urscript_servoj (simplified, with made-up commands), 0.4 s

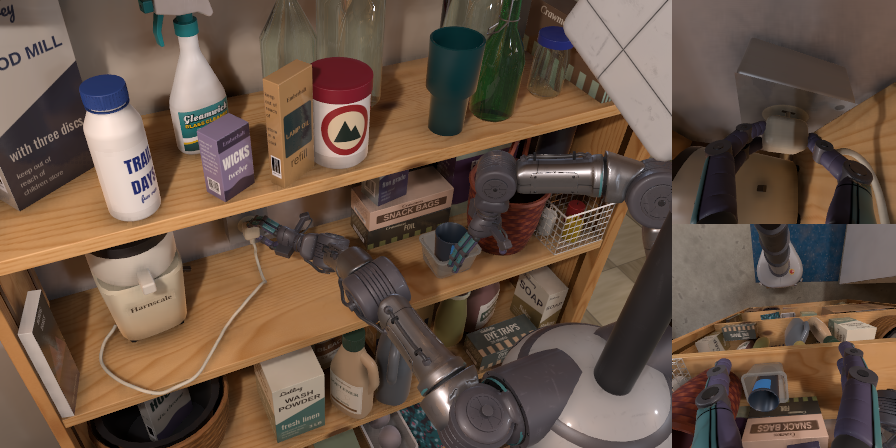R joints 155 -2 52 84 -18 -79 -37, 273 18 185, 0 0 -100, 0 100 0, 83, tips 0 -50 96, 8 49 97, -8 49 97. L joints 107 10 13 51 47 48 -41, 585 321 92, 78 62 -11, 3 -20 -98, 30, tips 0 22 95, 8 -18 96, -8 -21 96. Torso joints 506. Camera -320 539 927, 69 -30 -67, -39 -92 0
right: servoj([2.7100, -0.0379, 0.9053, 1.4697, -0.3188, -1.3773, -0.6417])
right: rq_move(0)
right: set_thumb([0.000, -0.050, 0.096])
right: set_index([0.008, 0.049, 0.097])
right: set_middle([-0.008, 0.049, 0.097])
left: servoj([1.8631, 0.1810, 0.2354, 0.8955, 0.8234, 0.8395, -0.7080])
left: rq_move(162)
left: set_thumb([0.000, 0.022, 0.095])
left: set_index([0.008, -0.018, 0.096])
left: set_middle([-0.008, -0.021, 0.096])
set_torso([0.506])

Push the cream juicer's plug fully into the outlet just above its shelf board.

right: servoj([2.6946, -0.0426, 0.8989, 1.4495, -0.3226, -1.3838, -0.6505])
left: servoj([1.7269, 0.1486, 0.2759, 0.6018, 0.9338, 0.7483, -0.8865])
left: rq_move(208)
left: set_thumb([0.000, -0.015, 0.070])
left: set_index([0.008, 0.013, 0.079])
left: set_middle([-0.008, 0.014, 0.079])
